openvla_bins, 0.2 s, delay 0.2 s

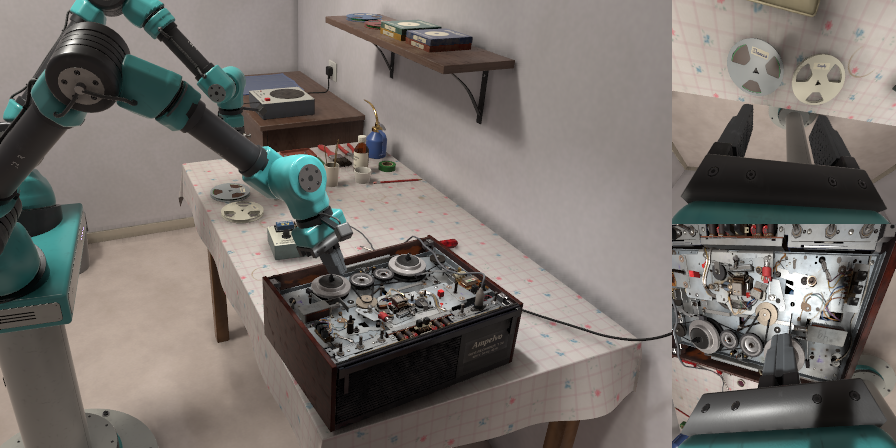R 0 82 1155, 36 87 33, -70 49 -52, 0. L -309 -235 1815, -2 89 46, 39 43 -81, 70. Camera 825, 2 -89 -46

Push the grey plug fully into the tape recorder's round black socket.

91 131 125 143 134 147 1 128 128 128 128 128 128 190
